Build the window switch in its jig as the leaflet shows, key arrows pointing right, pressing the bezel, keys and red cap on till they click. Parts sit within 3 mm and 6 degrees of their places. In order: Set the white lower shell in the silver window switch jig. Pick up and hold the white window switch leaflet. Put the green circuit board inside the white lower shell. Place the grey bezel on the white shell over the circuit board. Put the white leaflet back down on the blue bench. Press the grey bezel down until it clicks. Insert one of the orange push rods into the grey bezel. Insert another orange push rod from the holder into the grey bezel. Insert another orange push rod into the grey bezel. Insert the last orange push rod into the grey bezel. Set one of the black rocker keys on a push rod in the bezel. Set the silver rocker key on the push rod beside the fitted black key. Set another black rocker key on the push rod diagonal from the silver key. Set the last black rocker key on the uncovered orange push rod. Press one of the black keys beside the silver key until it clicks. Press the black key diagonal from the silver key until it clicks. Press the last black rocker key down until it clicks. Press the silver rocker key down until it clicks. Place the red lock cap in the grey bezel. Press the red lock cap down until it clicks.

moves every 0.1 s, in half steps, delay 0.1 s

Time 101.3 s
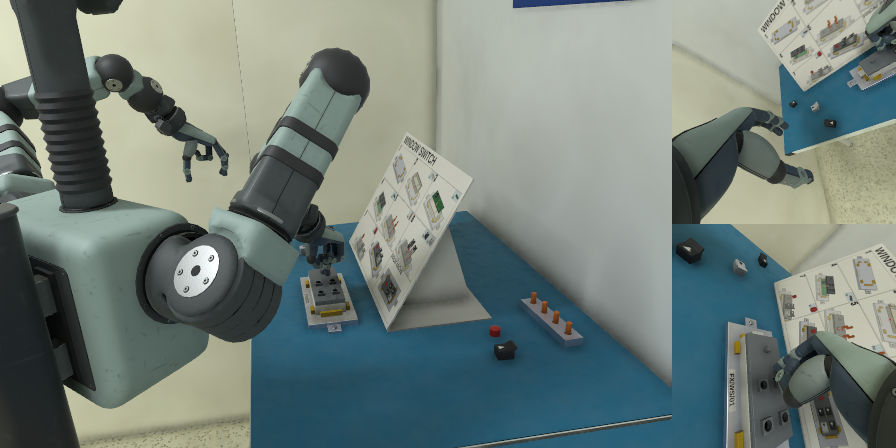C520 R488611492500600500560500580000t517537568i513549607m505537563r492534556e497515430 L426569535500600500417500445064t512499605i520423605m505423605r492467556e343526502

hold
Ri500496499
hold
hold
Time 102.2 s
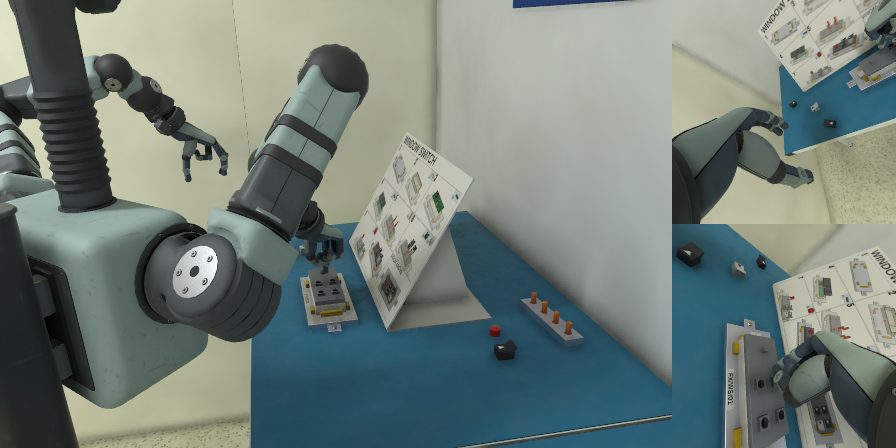C520 R488610492500600500560500580000t517535583i513554608m505537563r492534556e497514430 L426568534500600500417500445064t512499605i520423605m505423605r492467556e343526502

Rt497460513i500529496
Rt498475501
Rt499489498
hold
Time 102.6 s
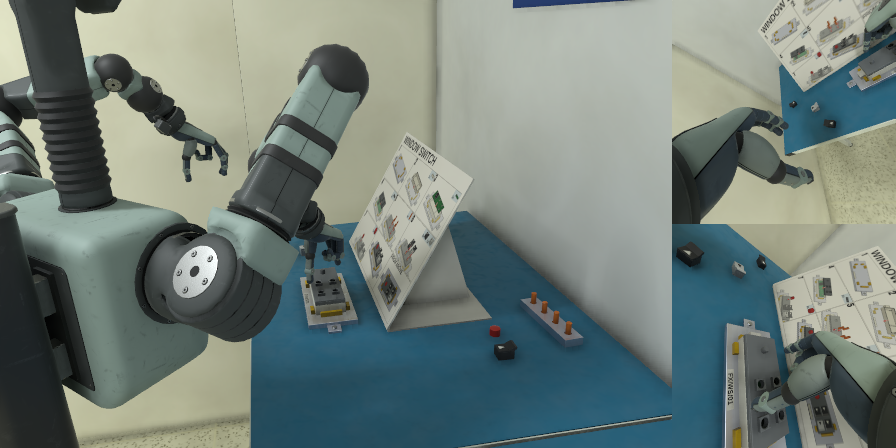C520 R488610492500600500560500580057t513492604i513587604m505537563r492534556e497514430 L426568534500600500417500445064t512499605i520423605m505423605r492467556e343526502

hold
hold
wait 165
Lt500501500i499497500m500506499
Lt501505500i497494500m499523491
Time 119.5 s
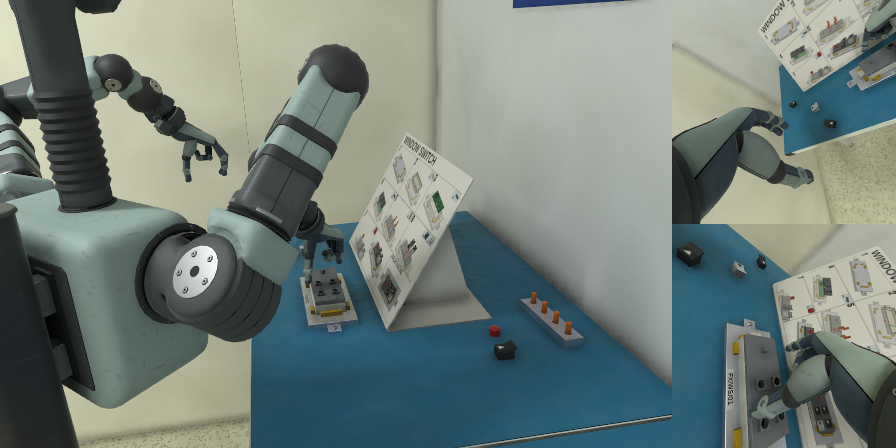C520 R488610492500600500560500580060t512490603i513589604m505537563r492534556e497514430 L426569534500600500417500445064t512499605i520422605m505424605r492467556e343526502

Lt500509499i494491499m499534476
Lt500510499i494491499m500532466
Lt500507499m501518467
Lm501507480
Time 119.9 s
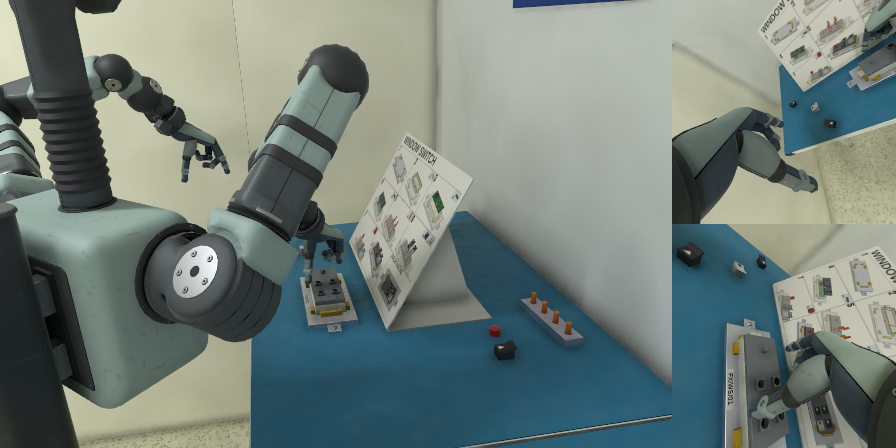C520 R488610492500600500560500580060t512490603i513589604m505537563r492534556e497514430 L426569534500600500417500445061t512509604i514412604m504460577r492467556e343526502

hold
Lm500501497
hold
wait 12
R498490491500494500500 L500486497t500498501i499503501
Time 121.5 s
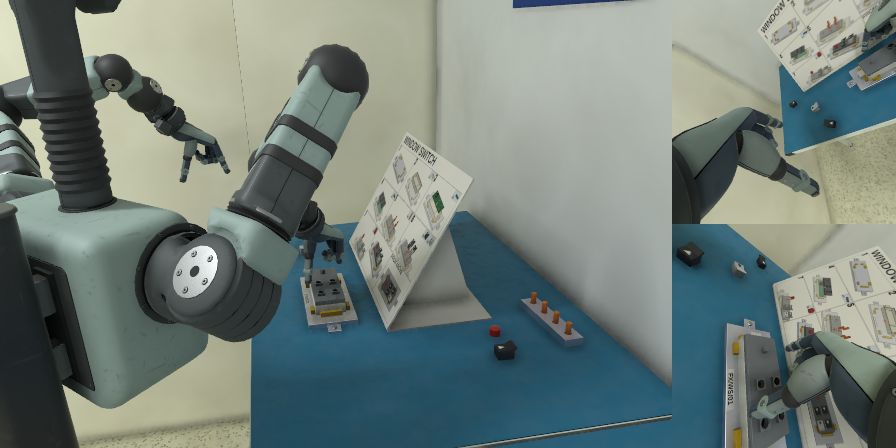C520 R488610492500600500560500580060t512490603i513589604m505537563r492534556e497514430 L426569534500600500417500445060t512510603i513412604m505464562r492467556e343526502

R492478483500488500500e516490478 L500476497t500495501i499506501
R488462471500482500500e520482460 L501474494t500491501i500509501
R484450462500474500500 L501478494t500489501i500510500
R481446459499472498500 Lt500490501i500510500
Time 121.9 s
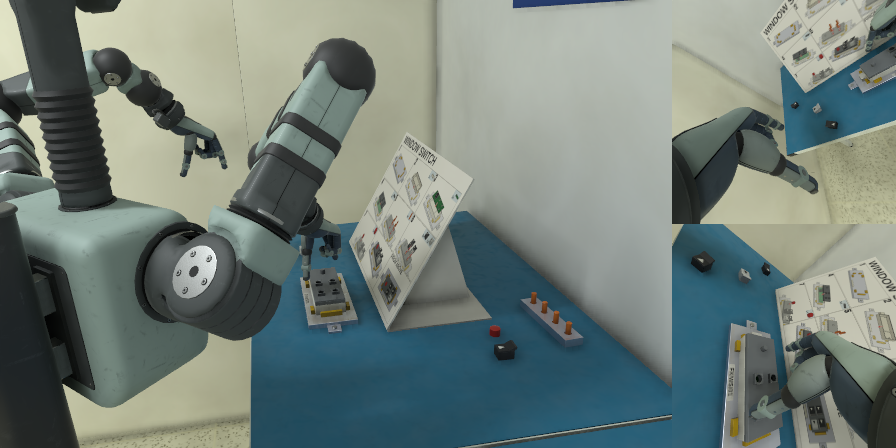C520 R486604488500600500551500586060t512490603i513589604m505537563r492534556e501510421 L426565534500600500417500445050t513505604i512421606m505464562r492467556e343524501

R481448462499474498500 L500494497i500510500
R484456469500476500500 Lt500495499i500511500
R488464474500480500500 Lt500493499i500511500
R493474480500486500500 Lt500492500i500511500
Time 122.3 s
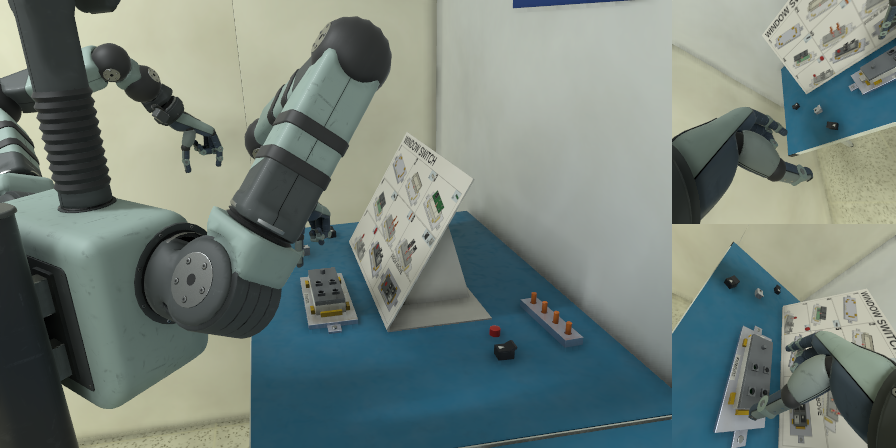C520 R482595481500600500535500594060t512490603i513589604m505537563r492534556e503507411 L426563534500600500417500445036t513496605i512432606m505464562r492467556e344523501

R495482486500492500500 Lt500492500i500506500
R497490492500496500500 Lt500491500i500506500
Lt500491500
Lt500496500
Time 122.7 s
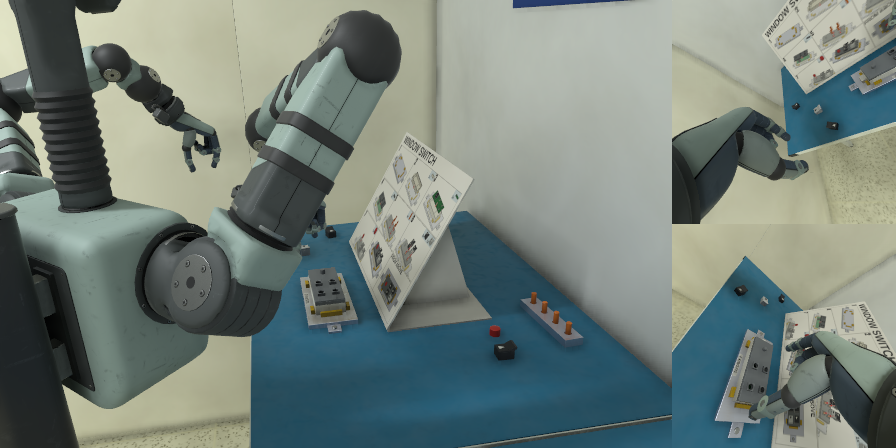C520 R481591479501600500528500596060t512490603i513589604m505537563r492534556e505505405 L426563534500600500417500445019t513485605i513442606m505464562r492467556e344523501

Lt500496499i501507499m500500499r500500499
Li500501500m500499500r500499500
Lt500496500
L502498496m500500501
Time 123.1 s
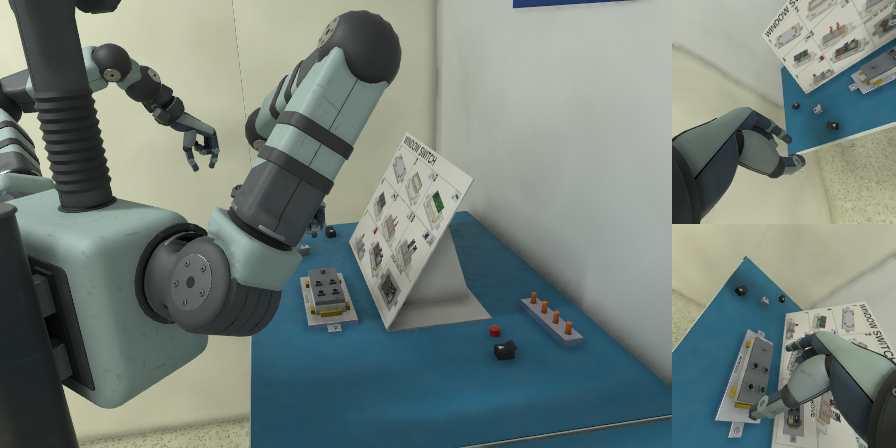C520 R481591479501600500528500596060t512490603i513589604m505537563r492534556e505505405 L426563534500600500417500445012t513480604i513447605m505464562r492466555e344523501

hold
L502498496r500501500
hold
hold
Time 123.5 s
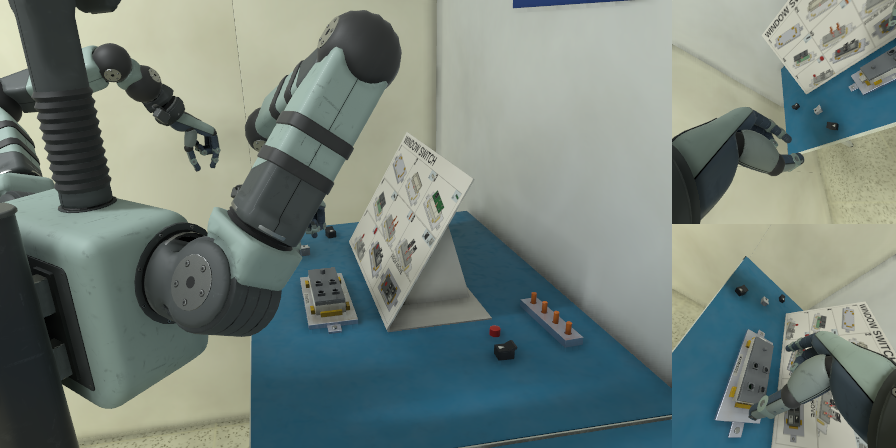C520 R481591478501600500528500596060t512490603i513589604m505537563r492534556e505505405 L427563534500600500417500445011t513478605i513445606m505464563r492467556e344523501

R499498496
hold
R500498497
B500499494
B499497484
B498494472
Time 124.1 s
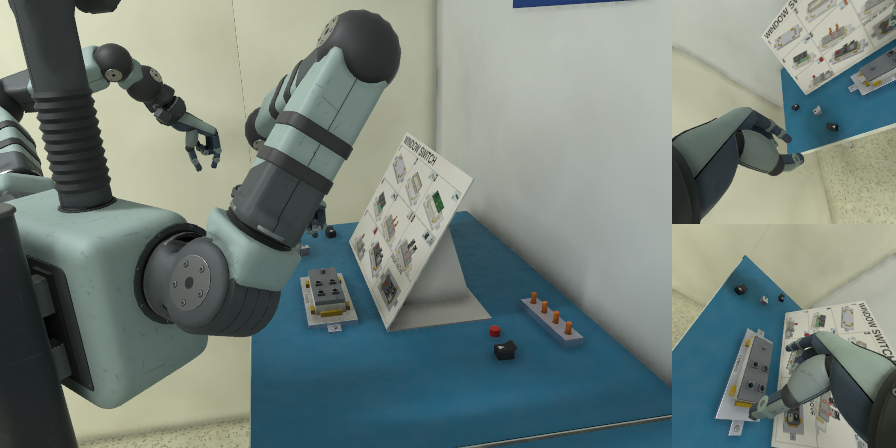C520 R482591478501600500529500596060t512490603i513589604m505537563r492534556e505505404 L428563534500600500416500446011t513478605i513445606m505464563r492467555e344523501

B498491462
B497489453
B496488444
B496487437
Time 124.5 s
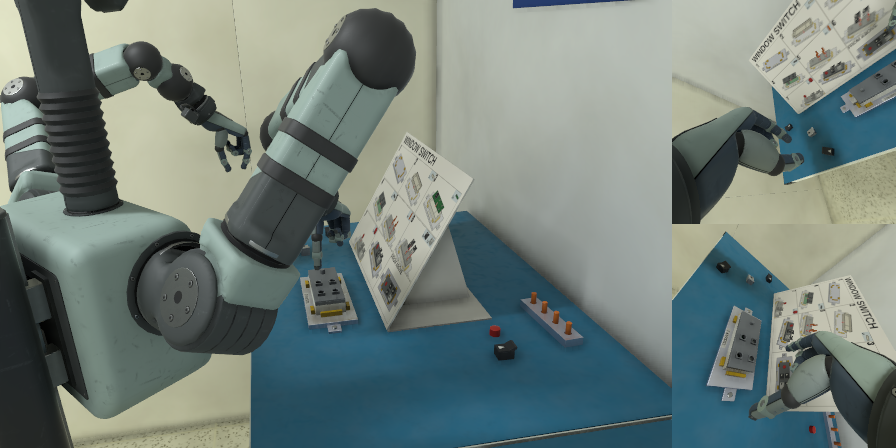C520 R495591462500600500543500590060t512490603i513589604m505537563r492534556e507505385 L451563526500600500409500459011t513478605i513445606m505464563r492467555e363523506

B496485430
B495484426
B495483423
B495483422
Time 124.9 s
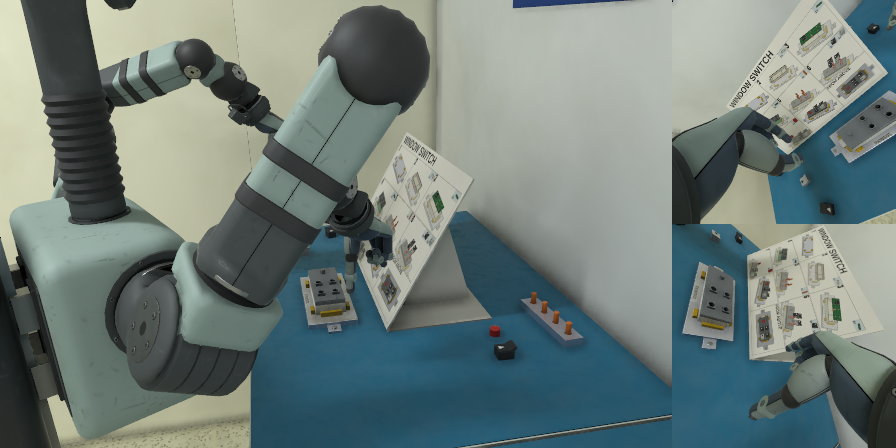C520 R510591436500600500562500578060t512490603i513589604m505537563r492534556e504505359 L481564508500600500402500480011t513478605i513445606m505464563r492467555e391523508

B495483423
B495484425
B495485430
B495486435
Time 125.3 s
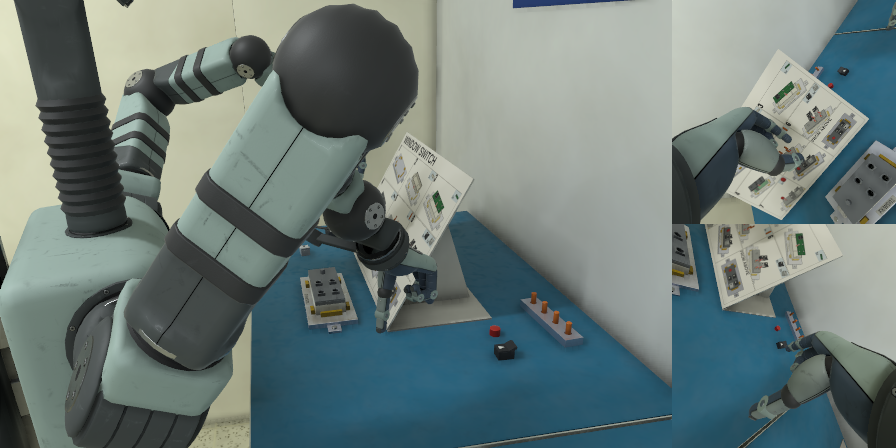C520 R519591406500600500578500562060t512490603i513589604m505537563r492534556e496505332 L507563483500600500400500503011t513477605i513445606m505464563r492467555e420523503

B496488441
B497489449
B498491459
B498493470
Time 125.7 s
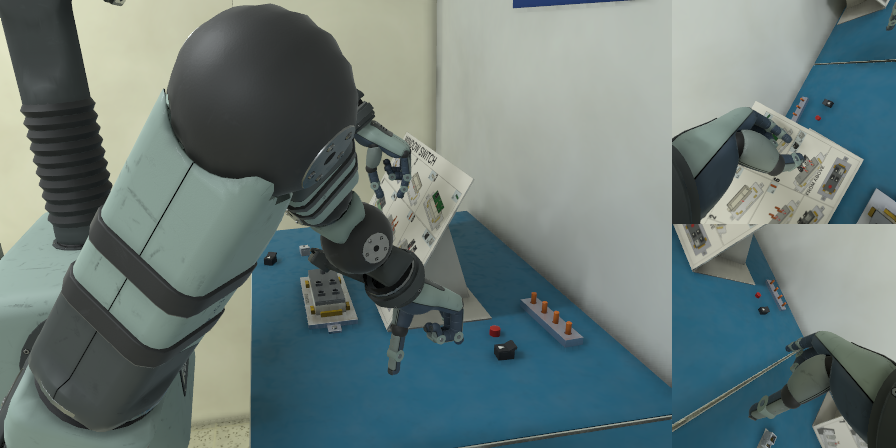C520 R521591385500600500587500549060t512490603i513589604m505537563r492534556e486505316 L521563462500600500402500519011t513477605i513445606m505464563r492467555e438523497

B499496481
B500498492
hold
hold
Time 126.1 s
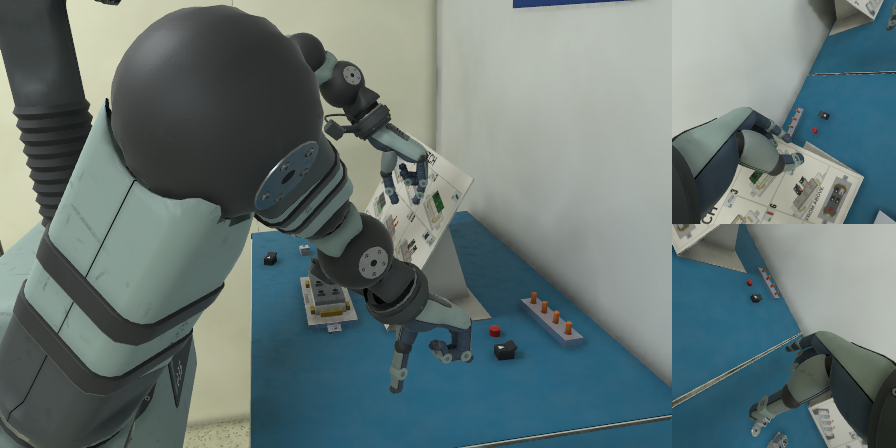C520 R521591380500600500589500546060t512490603i513589604m505537563r492534556e484505312 L524563457500600500403500522011t513477605i513445606m505464563r492467555e442523495

hold
hold
hold
hold
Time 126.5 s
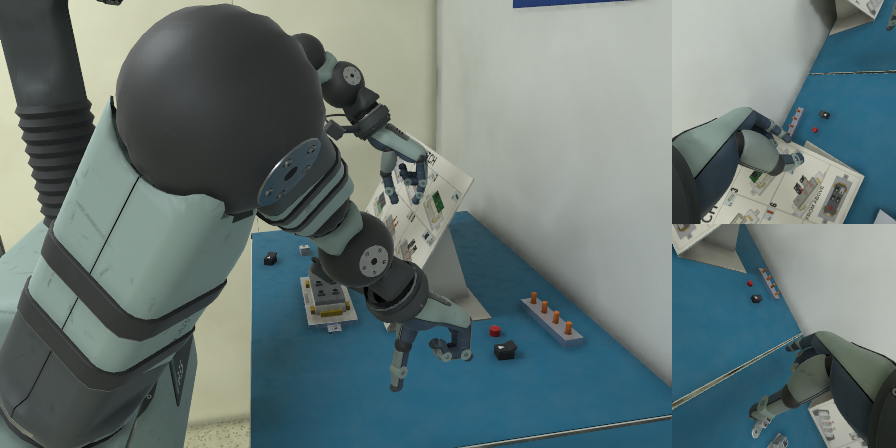C520 R521591380500600500589500546060t512490603i513589604m505537563r492534556e484505312 L524563458500600500403500522011t513477605i513445606m505464563r492467555e442523495

hold
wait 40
L504506484500496500500
L512516467500490500500
L524530446500484500500
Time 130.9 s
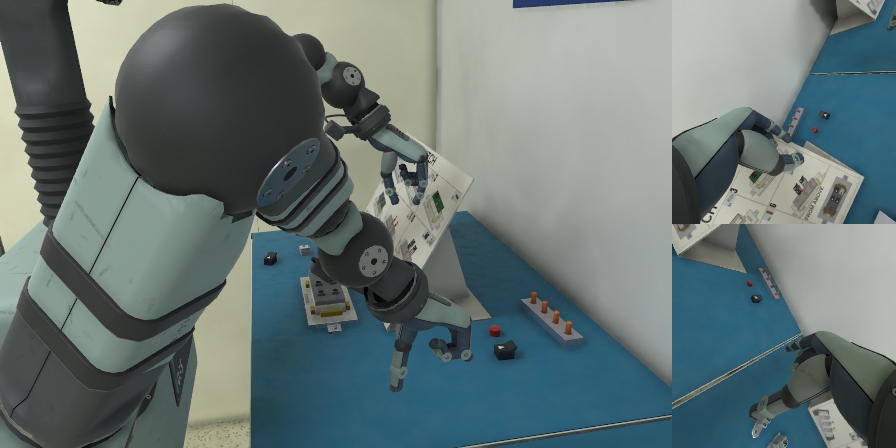C520 R521591380500600500589500546060t512490603i513589604m505537563r492534556e484505312 L524565456500600500402500520011t513477605i513445606m505464563r492467555e444522493

L532540429500478500500
L541548424500474500500
L548552427500472500500
L557556438500470498500
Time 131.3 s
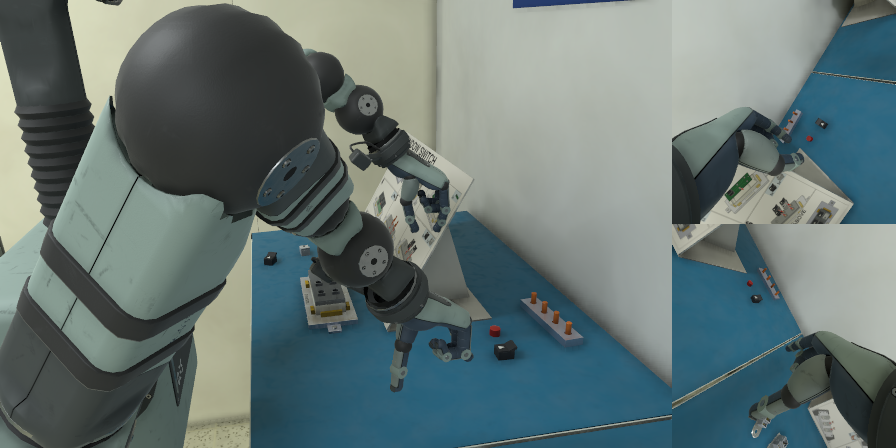C520 R521591380500600500589500546060t512490603i513589604m505537563r492534556e484505312 L531572444500600500400500505011t513477605i513445606m505464563r492467555e454517485

L566558451500468498500
L574558468500468500500
L578558485500468500500e582530435
L580556503500468498500
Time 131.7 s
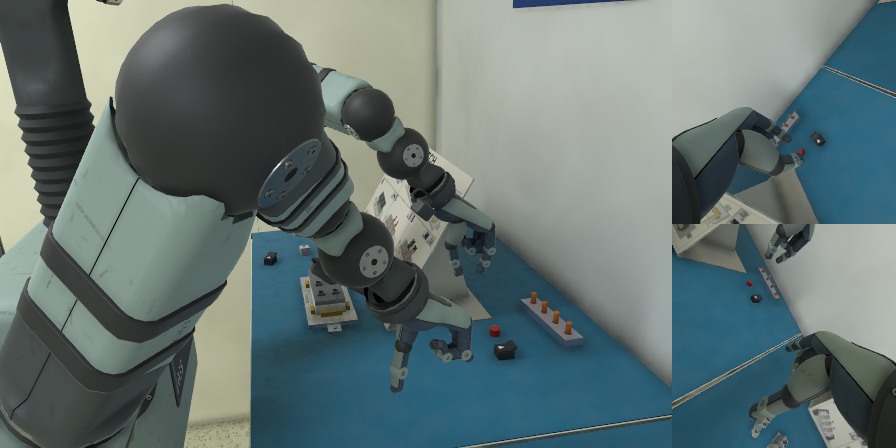C520 R521591380500600500589500546060t512490603i513589604m505537563r492534556e484505312 L548587432499600501402499479011t513477605i513445606m505464563r492467555e477517465

L583552517500470498500
L583548527500472498500
L581548533500474498500
L577544535500476498500
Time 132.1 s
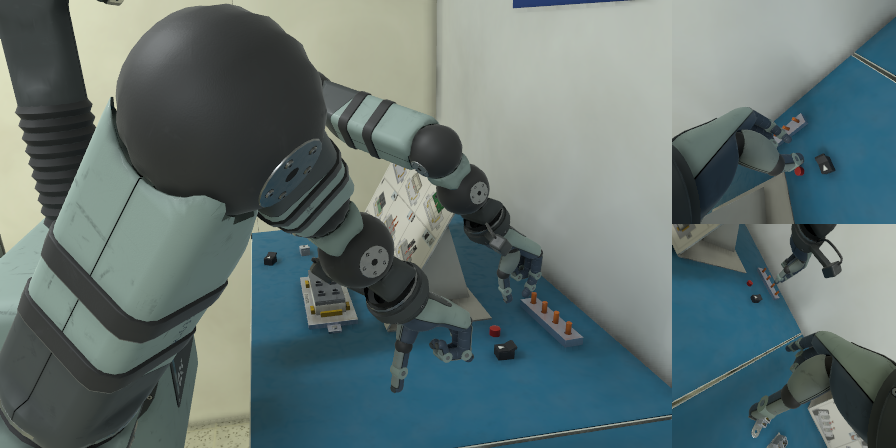C520 R521591380500600500589500546060t512490603i513589604m505537563r492534556e484505312 L567598437499600500410500457011t513477605i513445606m505464563r492467555e490528453

L573540534500478498500
L563534529500480498500
L550526524500484498500
L534518518500488498500
